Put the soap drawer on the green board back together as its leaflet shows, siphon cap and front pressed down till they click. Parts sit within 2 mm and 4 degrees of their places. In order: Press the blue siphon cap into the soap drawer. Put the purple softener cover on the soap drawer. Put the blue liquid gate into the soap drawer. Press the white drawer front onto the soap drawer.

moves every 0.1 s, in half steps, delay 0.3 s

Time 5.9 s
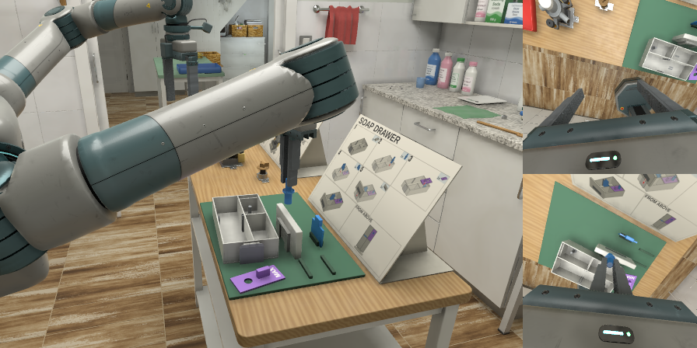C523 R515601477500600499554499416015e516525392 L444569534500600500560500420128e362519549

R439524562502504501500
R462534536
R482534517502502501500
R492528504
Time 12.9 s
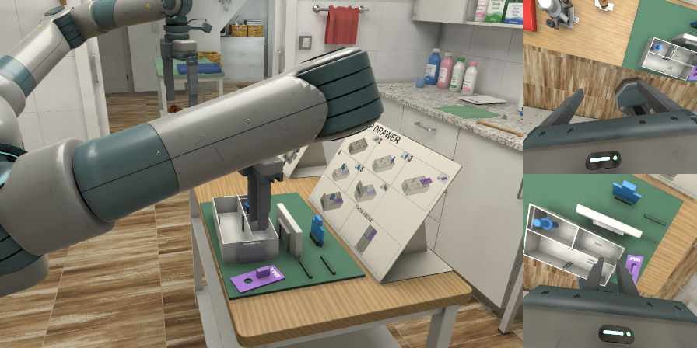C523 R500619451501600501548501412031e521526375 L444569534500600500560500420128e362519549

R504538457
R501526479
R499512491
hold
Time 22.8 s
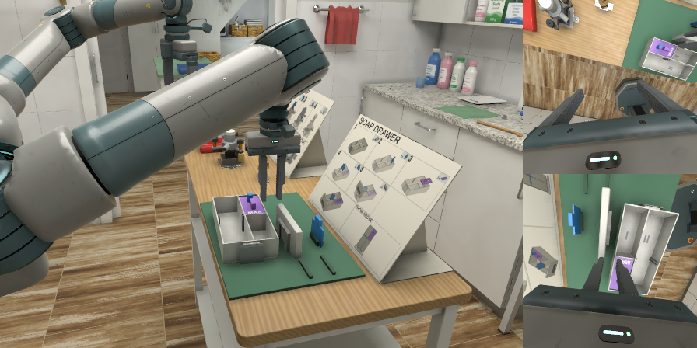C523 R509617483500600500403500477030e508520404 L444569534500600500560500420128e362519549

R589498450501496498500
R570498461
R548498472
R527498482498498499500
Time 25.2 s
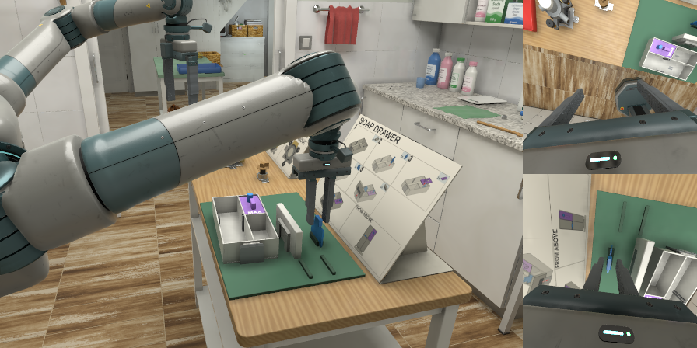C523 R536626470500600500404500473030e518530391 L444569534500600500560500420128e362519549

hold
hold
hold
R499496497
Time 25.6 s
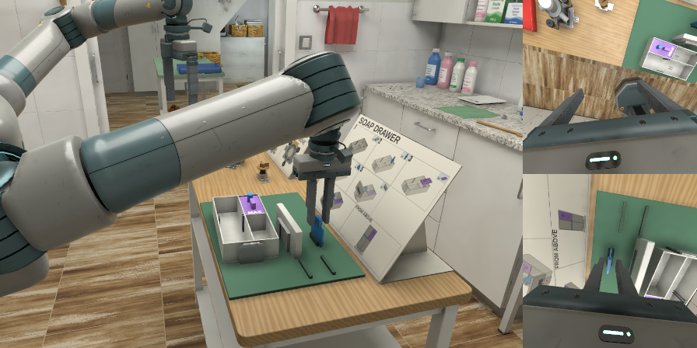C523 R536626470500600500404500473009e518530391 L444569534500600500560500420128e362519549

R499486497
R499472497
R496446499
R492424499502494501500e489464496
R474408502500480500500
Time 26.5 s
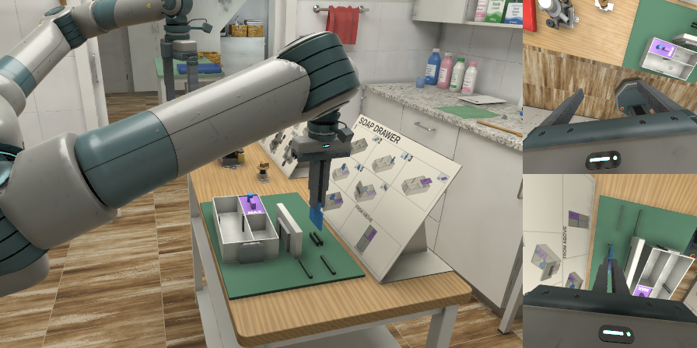C523 R532611471501600501407501463009e516521389 L444569534500600500560500420128e362519549

R374474516497400501500e486486523
R372488518499398502500e486494529
R372496518499398502500e487498533
R374498516499402502500
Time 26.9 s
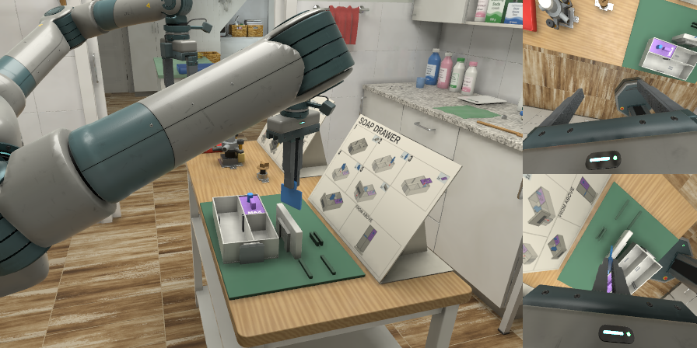C523 R516602473501600500432501427009e514516389 L444568534500600500560500420128e362519549

R381502515500408500500
R401514511500424500500
R425526508499442502500
R454534504499464502500
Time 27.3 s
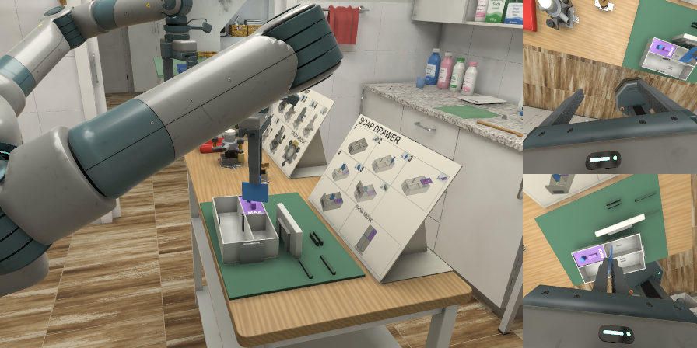C523 R492601477501600500492500400009e510515395 L444569534500600500560500420128e362518549

R477536500501480503500
R490528499
R496516499
R499506497
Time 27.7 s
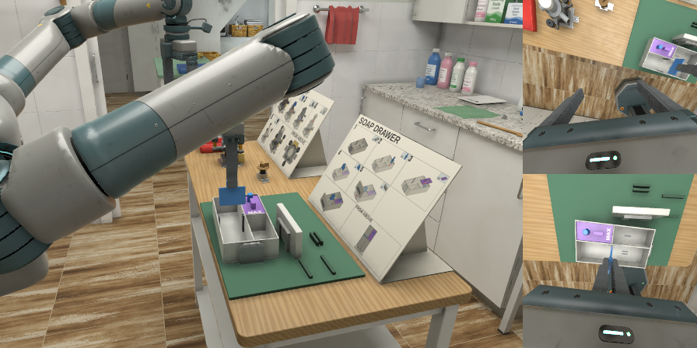C523 R482606478500600500518500402009e510518400 L444569534500600500560500420128e362519549

hold
hold
hold
hold
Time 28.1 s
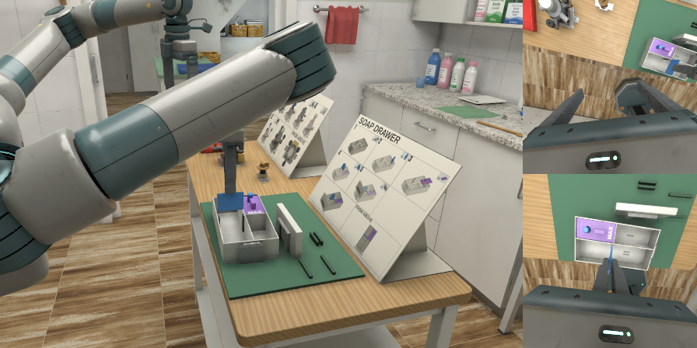C523 R481609478500600500521500402009e510520400 L444569534500600500560500420128e362519549

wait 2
R499504496
R499510496499500497500
R499514496e497504509
R499514497e497504509
R499514497
R499514497
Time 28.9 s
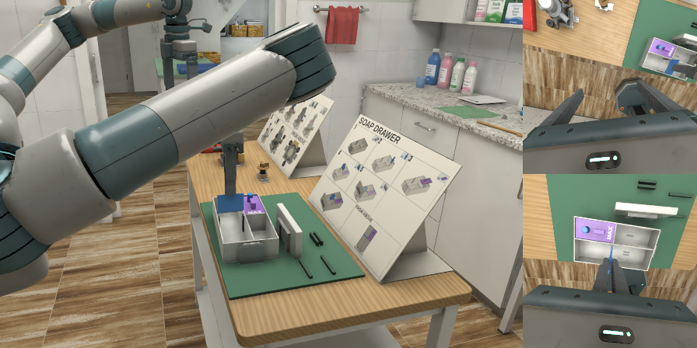C523 R481610478500600500521500402009e511521400 L444569534500600500560500420128e362519549

R501516496
R501518496
R499526497
R499532497
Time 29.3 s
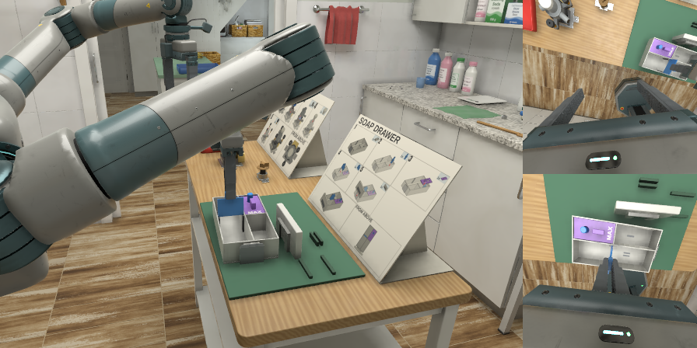C523 R481613478501600500521500402009e510521402 L444569534500600500560500420128e362519549

R499538497
R499538496
R499532496
R501526496
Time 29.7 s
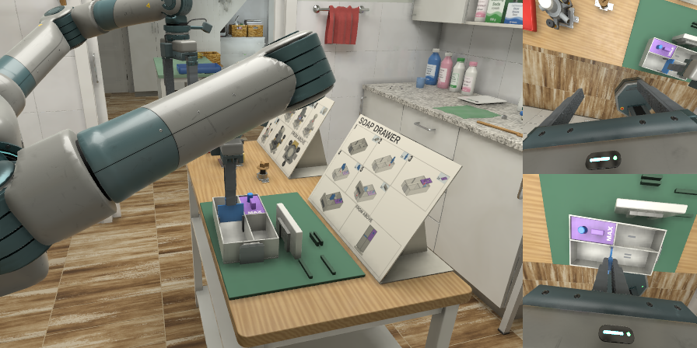C523 R482618478501600500521500402009e511524402 L444569534500600500560500420128e362519549

R499520497
R499514497
hold
hold
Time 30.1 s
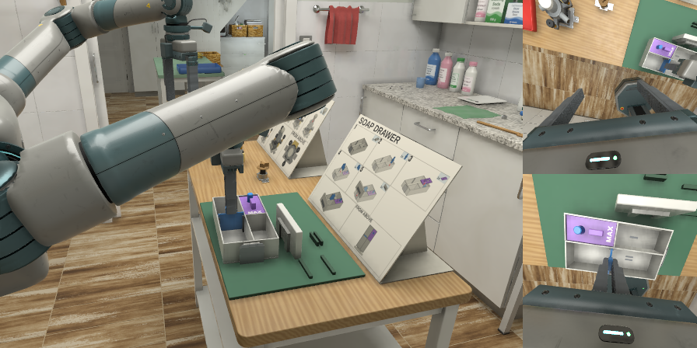C523 R482624478501600500521500402009e512527403 L444569534500600500560500420128e362519549

hold
R501500498500500500522
hold
hold
hold
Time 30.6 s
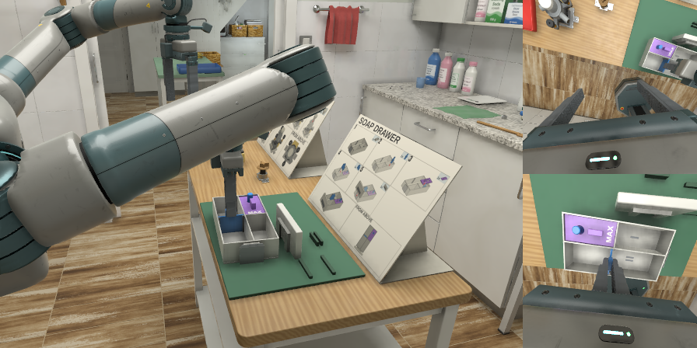C523 R481625478501600500521500402009e512528404 L444569534500600500560500420128e362519549

R499494496
R499486496
R501472496500504500500e495482496
R508458494500510500500
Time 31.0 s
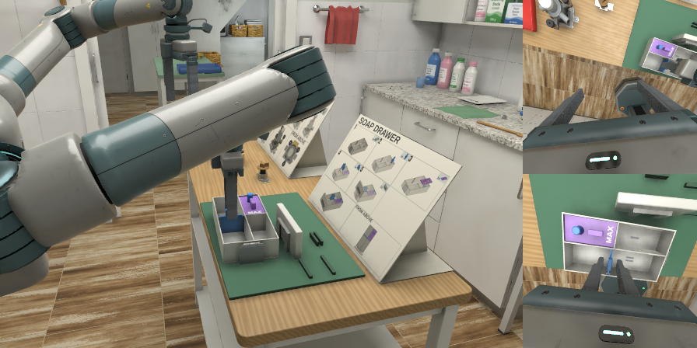C523 R482625478501600500521499402031e512528404 L444569534500600500560500420128e362519549

R522452491500528500500
R541458484502550501500
R560468480502572501500
R574482474500588500500e510484463
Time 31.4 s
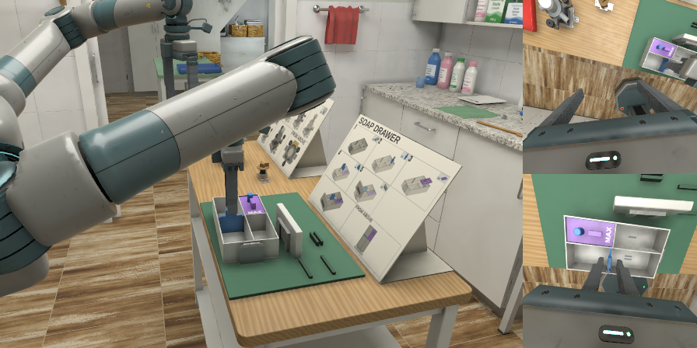C523 R482621477501600500517499401031e511526403 L444569534500600500560500420128e362519549

R581490473500598500500e509486467
R583494473500602500500e509488467
R584496471501602498500e508492469
R584498471501602498500e507492473
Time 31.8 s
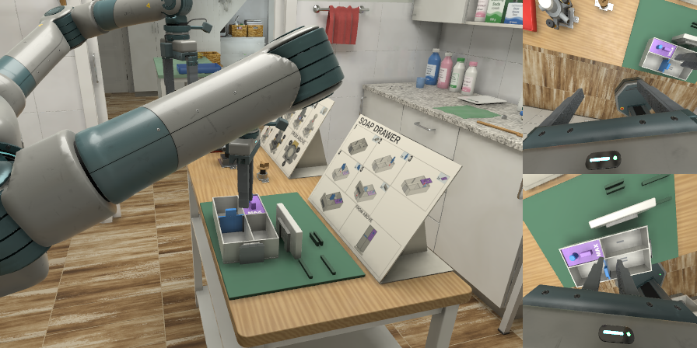C523 R493616474500600500474500403031e513522397 L444568534500600500560500420128e362519549

R579498474501596498500e506494477
R572498476500586500500e506498483
R558498479500568500500e505500487
R539498486501548498500
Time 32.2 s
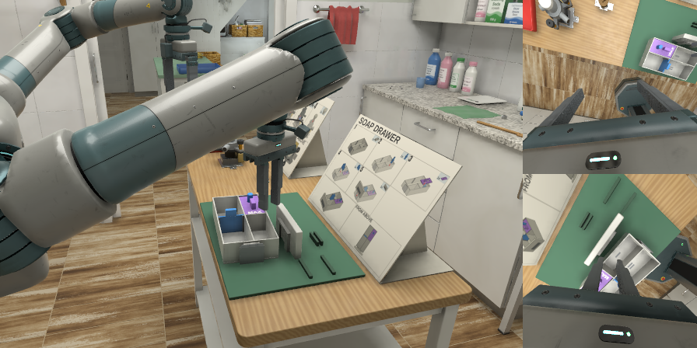C523 R509615470500600500419500442031e514519390 L444569534500600500560500420128e362519549

R522498493501528498500
hold
R503498497
hold
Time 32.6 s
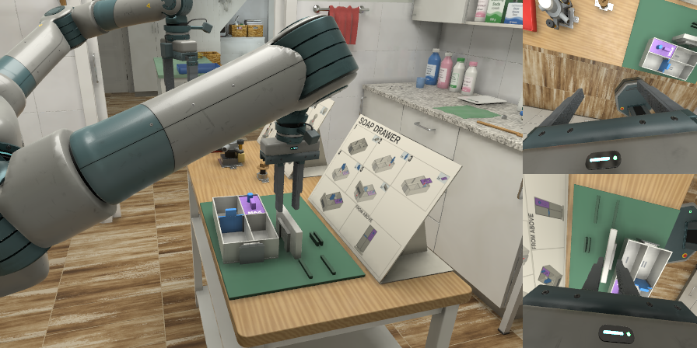C523 R517615468500600500405500470031e515518388 L444569534500600500560500420128e362519549

hold
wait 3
R498504499502500501505
R498512499
R498524499
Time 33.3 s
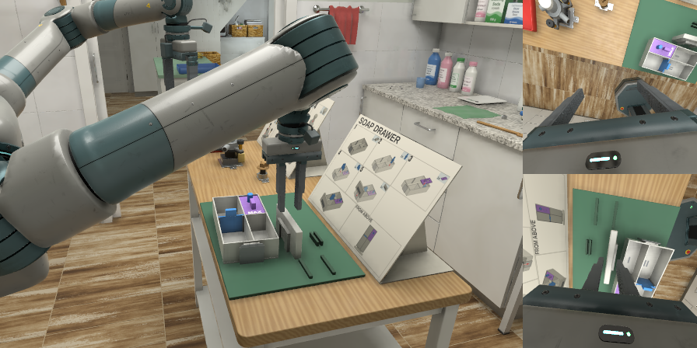C523 R518615467501600500404500473031e515518387 L444569534500600500560500420128e362519549

R499530497
R499534497
R499534497
R499528497
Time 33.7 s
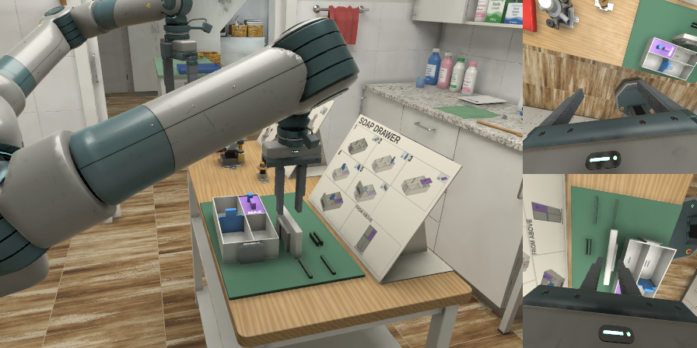C523 R518619468500600500404500473036e516520388 L444569534500600500560500420128e362519549

R499520497
hold
hold
hold
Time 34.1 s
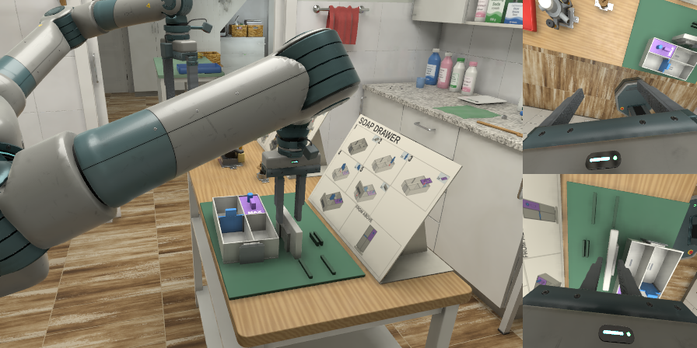C523 R517624468500600500404500473036e516522389 L444569534500600500560500420128e362519549

hold
R499498497500500500464
hold
hold
hold
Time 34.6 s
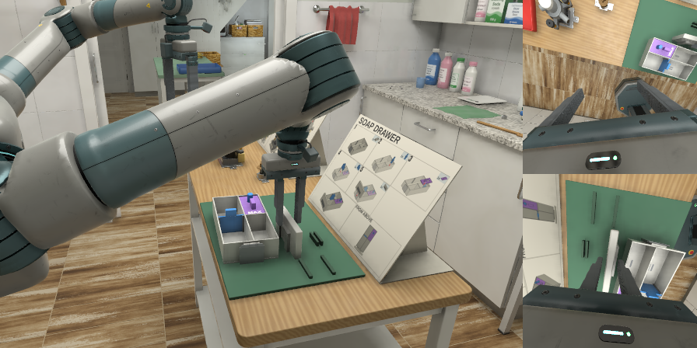C523 R517625468500600500404500473036e516523389 L444569534500600500560500420128e362519549

R499492497
R499482497
R499462497
R499440497
R494422492500510500500e487460489
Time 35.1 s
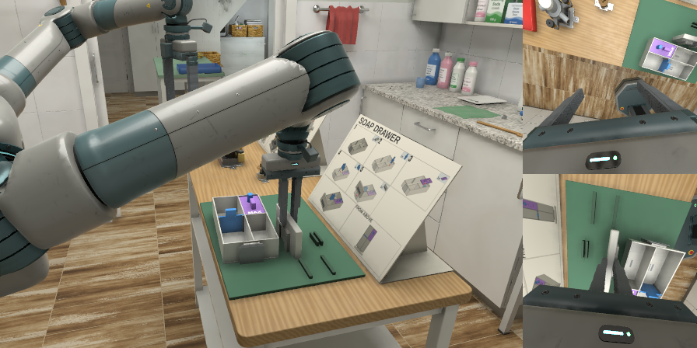C523 R517625468500600500404500473016e516523389 L444569534500600500560500420128e362519549

R486418485500526500500e482450483
R477428473500546500500e480444478
R468444464500564500500e479446474
R462464456499580502500e488460468
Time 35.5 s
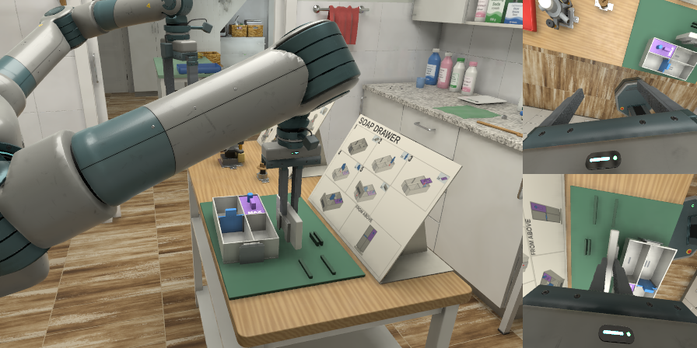C523 R517614467500600500403500476016e514516386 L444569534500600500560500420128e362519549

R459480452499588502500e495474465
R458492450499592502500e504488463
R458496450500592500500e504492463
R456498449500592500500e499486466
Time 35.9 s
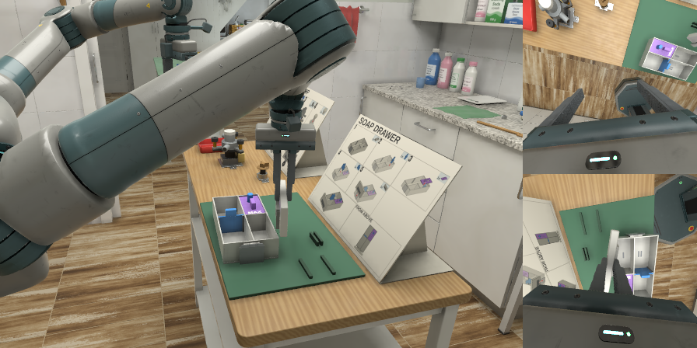C523 R513606462501600501400500508016e512509382 L444569534500600500560500420128e362519549

R456498449500592500500e501492466
R457496452499592502500e498488470
R459498452499588502500e502496469
R464498458499578502500e505500474
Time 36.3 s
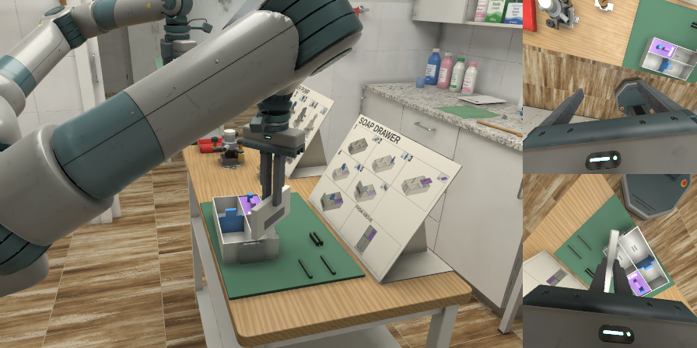C523 R506605454500600501419500559016e512506375 L444569534500600500560500420128e362519549

R469500466500562500500e505500480
R479504476500544500500e501498492
R488512485500526500500e500502500
R494514492e503506505
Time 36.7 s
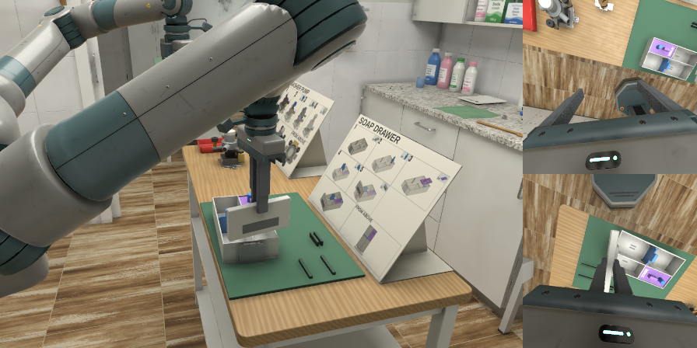C523 R498605446500600500464500593016e512503368 L444568534500600500560500420128e362519549

R497510497
R499504497
R499502497
hold
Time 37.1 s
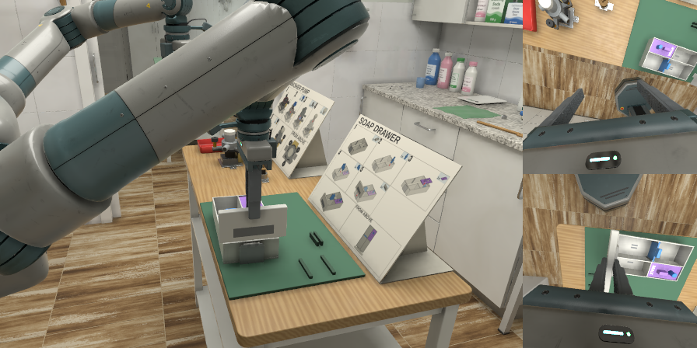C523 R496607443500600500479500598016e512503367 L444569534500600500560500420128e362519549

hold
hold
hold
hold
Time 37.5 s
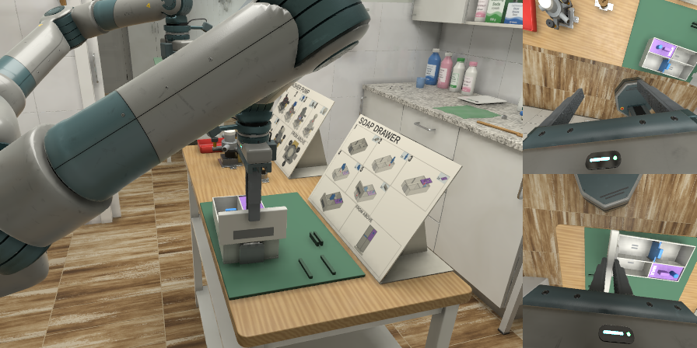C523 R496608443500600500479500598016e512503368 L444569534500600500560500420128e362519549

hold
R499504497
R499512497
R499516497
R501518498e515526505
R501514498e518532504
R500510500e518532502
R498510499e511522504
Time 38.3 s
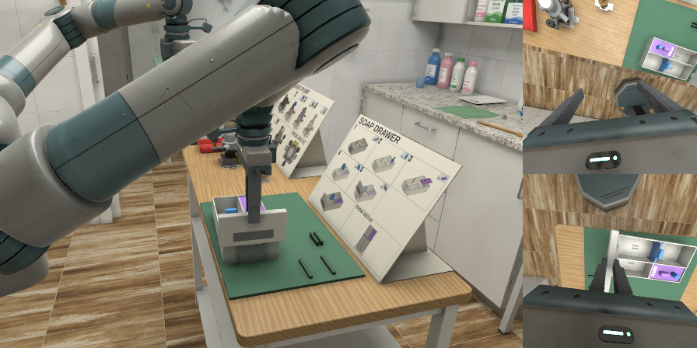C523 R496610443500600500479500598016e512504368 L444569534500600500560500420128e362519549

R498512499e508518507
R496514499
R499516497
R499512497
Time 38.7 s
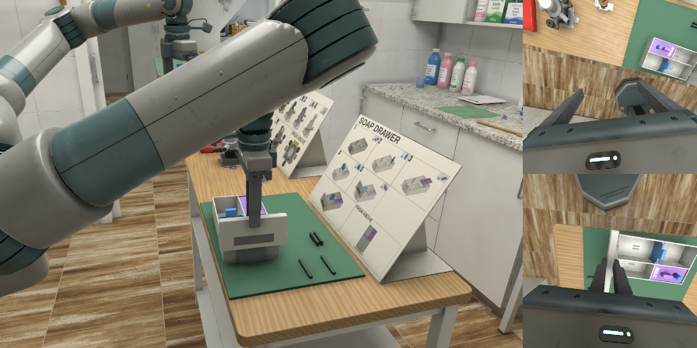C523 R496612443500600500479500598016e515509368 L444569534500600500560500420128e362519549

hold
hold
hold
R499506497
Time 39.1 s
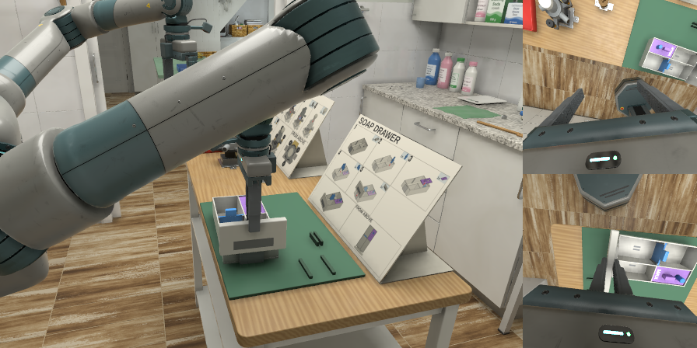C523 R496615443500600500479500598016e516511369 L444569534500600500560500420128e362519549

R499516497
R499526497
R498530499
R499530497
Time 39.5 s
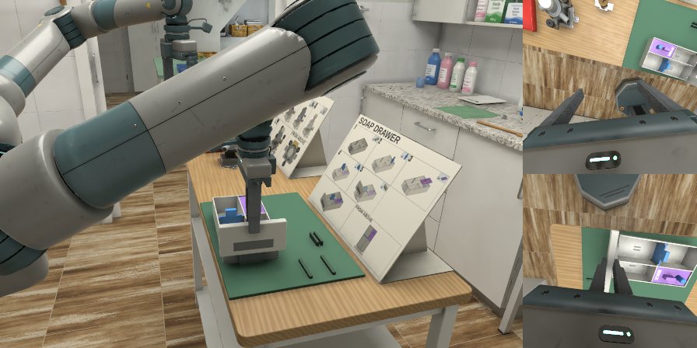C523 R496616443500600500479500598016e516511369 L444568534500600500560500420128e362519549

R499526497
R501522498
R501518498
R499516497
